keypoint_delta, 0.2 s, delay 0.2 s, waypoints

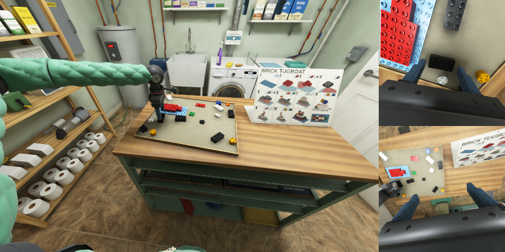R 264 -18 621, 0 100 0, 100 0 -8, 110. L -160 410 586, 0 100 0, -5 0 -100, 73. Camera 469, 0 65 76, 100 0 0

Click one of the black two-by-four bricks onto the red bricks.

R499500499501499501501499501 L499523500499499500500500500
